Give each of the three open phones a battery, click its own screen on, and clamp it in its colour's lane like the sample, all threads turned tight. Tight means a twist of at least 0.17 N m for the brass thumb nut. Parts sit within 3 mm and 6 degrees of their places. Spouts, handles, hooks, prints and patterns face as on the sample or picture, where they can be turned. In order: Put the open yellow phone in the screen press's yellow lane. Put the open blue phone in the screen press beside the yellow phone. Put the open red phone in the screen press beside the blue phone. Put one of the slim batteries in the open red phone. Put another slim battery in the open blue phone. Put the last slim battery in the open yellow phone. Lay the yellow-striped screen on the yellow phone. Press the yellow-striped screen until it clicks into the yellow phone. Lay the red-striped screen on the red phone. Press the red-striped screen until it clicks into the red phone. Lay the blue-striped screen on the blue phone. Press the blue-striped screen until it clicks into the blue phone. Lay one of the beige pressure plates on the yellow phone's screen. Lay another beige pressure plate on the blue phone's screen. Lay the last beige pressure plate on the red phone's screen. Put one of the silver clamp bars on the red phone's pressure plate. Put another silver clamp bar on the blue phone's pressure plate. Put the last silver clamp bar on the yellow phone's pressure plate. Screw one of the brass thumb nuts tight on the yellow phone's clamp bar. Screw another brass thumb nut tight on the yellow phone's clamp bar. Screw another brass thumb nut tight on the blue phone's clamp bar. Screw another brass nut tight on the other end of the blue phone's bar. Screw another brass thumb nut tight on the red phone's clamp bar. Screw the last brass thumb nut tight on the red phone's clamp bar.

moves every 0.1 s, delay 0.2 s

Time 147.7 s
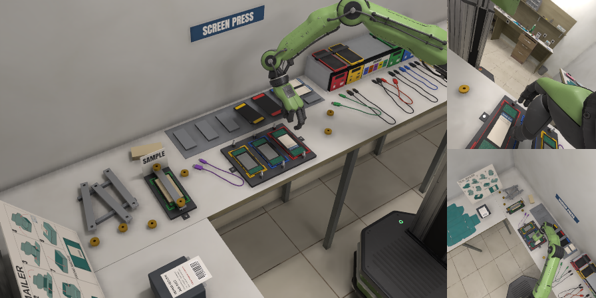C545 R556755538501600499556499417052t515513624i524580625m506581625r490540566e597667562

R501478500e500479500
R501478500e500478500
R501478500e500478500
R501477500e500478500
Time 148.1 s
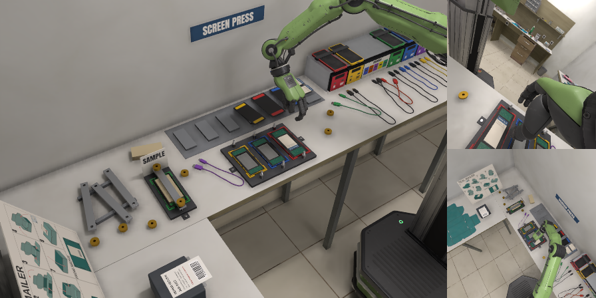C545 R556744538501600499556499417052t515513624i524580625m506581625r490540566e597657562

R501476500e500478500
R501476500e500478500
R501479500e500479500
R501483500e500480500
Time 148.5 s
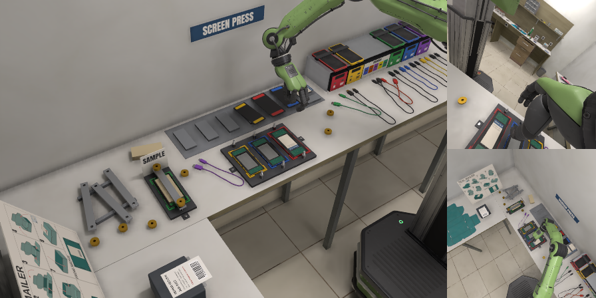C545 R556735538501600499556499417052t515513624i524580625m506581625r490540566e597647562

R501488500e500485500
R500494500
R500498500
hold
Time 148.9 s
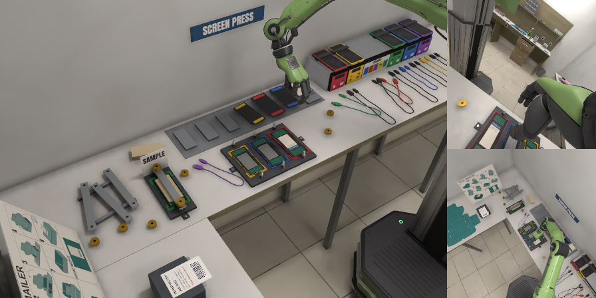C545 R557728538500600500556500417052t515513624i524580625m506581625r490540566e597638562

hold
hold
R501505506500504500500t500495500i500505500m500505500
R502512515500508499500t500487500i500514500m500513500
R503518524500512498500t500485500i500515500m500514500
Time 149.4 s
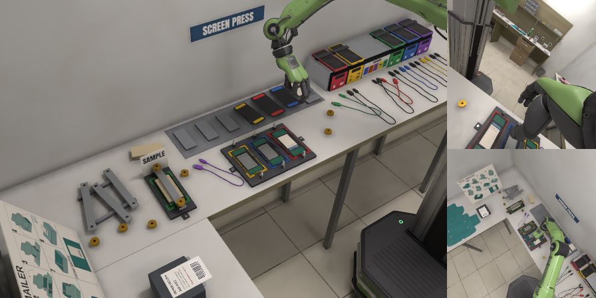C545 R557727538501600500556500417052t515513624i524580625m506581625r490540566e597638562

R503521529500516498500
R504521531499517498500
R505521531500517499500m500502500
R506521530500518499500
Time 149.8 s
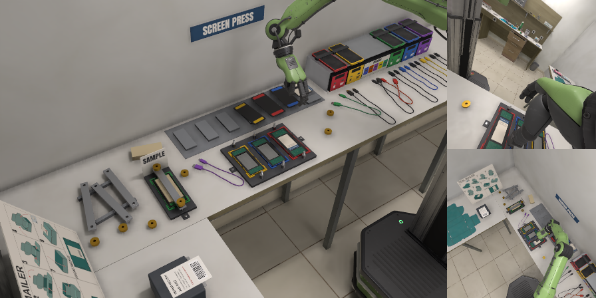C545 R558735547503600499541498409080t515499625i524595625m506594625r490540566e599643570

R506520530500518498500
R506520531501517499500
R506520531501517499500
R507519530501518499500
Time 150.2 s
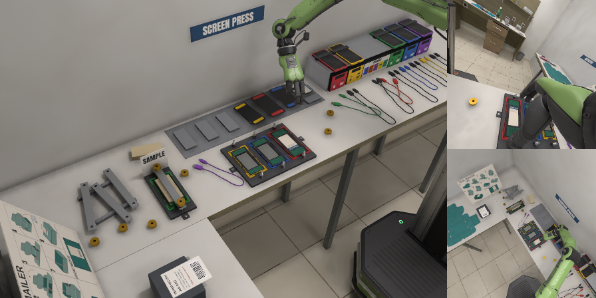C545 R561744561505600497514496401083t515498624i524595625m506596625r490540566e605651582

R508519530501518499500
R509518530501517499500
R509518530501517499500
R509518529501517499500
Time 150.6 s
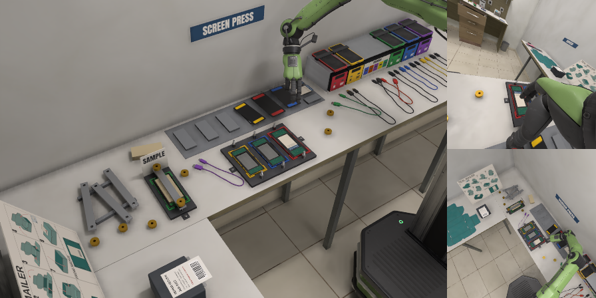C545 R564753574506600496488497401083t515498624i524595625m506596625r490540566e613658591

R509517529501517500500
R510516529501518500500
R510516529500518499500
R511516528500517499500
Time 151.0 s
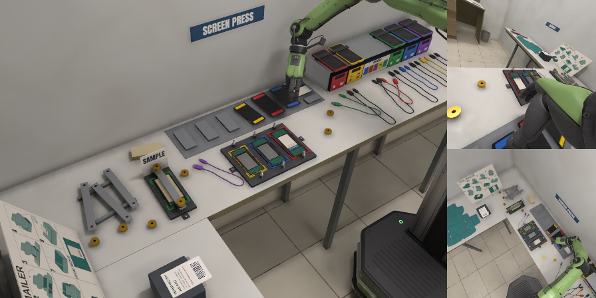C545 R568761587507600496462498407083t515498624i524595625m506596625r490540566e621664598

R511517528501517499500
R511516528501517500500
R511515527501518500500
R511515527501518500500
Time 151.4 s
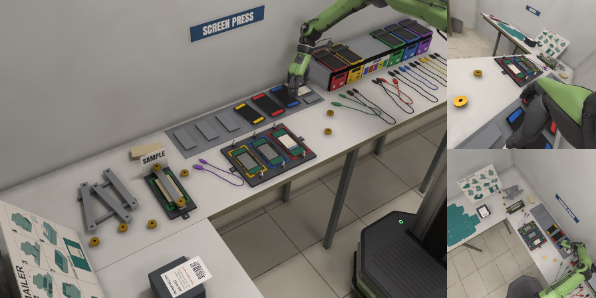C545 R573767598507600494441499419083t515498624i524595625m506596625r490540566e629671603

R512514526501517500500
R510511522501514500500
R507508515501509500500
R503505507501505500500
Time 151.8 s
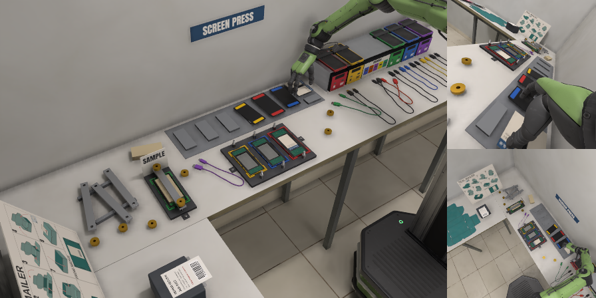C545 R578775612505600493420500440083t515498624i524595625m506596625r490540566e638677606

hold
hold
R500499500
hold
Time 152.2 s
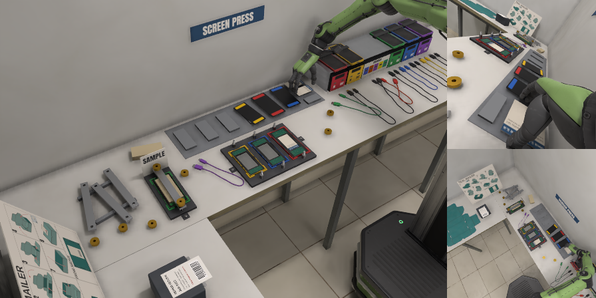C545 R580777616505600494415501448083t515498624i524595625m506596625r490540566e640679607

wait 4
R499500499
hold
hold
hold
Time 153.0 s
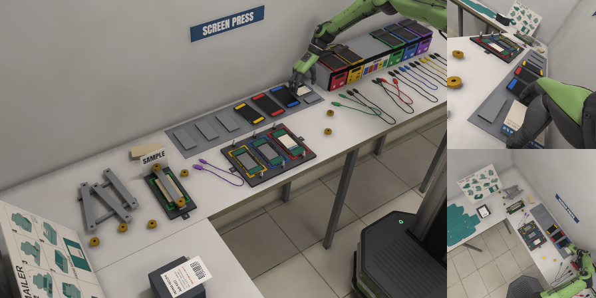C545 R580777616505600494415501448083t515498624i524595625m506596625r490540566e640679607

R501503500501500501500
R502507500502501502500
R501508499502501502500
R501507499502500503500
R501506499502500502500
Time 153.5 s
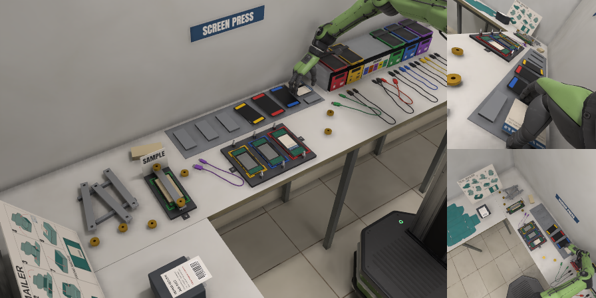C545 R580779616503600496414500449083t515498624i524595625m506596625r490540566e641680607

R500504500502500502500
R500502500
R500501500500500500500
hold
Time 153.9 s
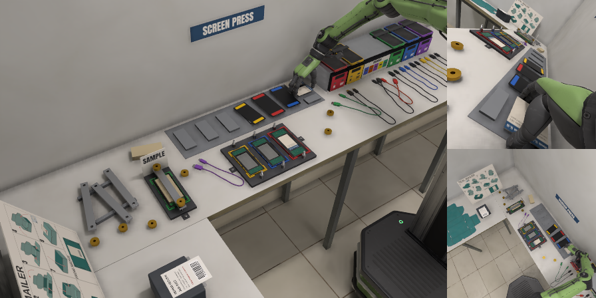C545 R580781616500600498414499448083t515498624i524595625m506596625r490540566e643681607

hold
Rt500504500i500495500m500496500
Rt500505500i500494500m500495500
Rt500505500
Rt500501500m500499500
Rt500505501i499497501m500498500r500500498
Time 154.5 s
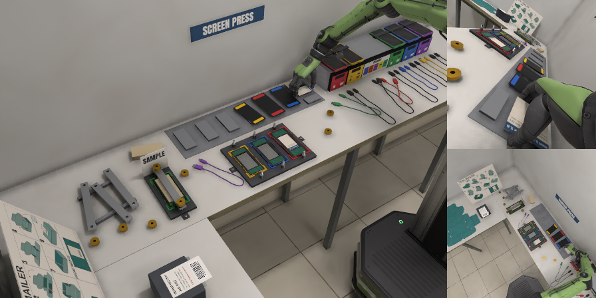C545 R581781616500600498414499449077t515501624i524592625m506593625r490540566e643682607

Rt500506501r500500497
Ri499496501m500497500
Rr500500497
Rt500505500i500495500r500500497
Ri500496500
Rr500501498
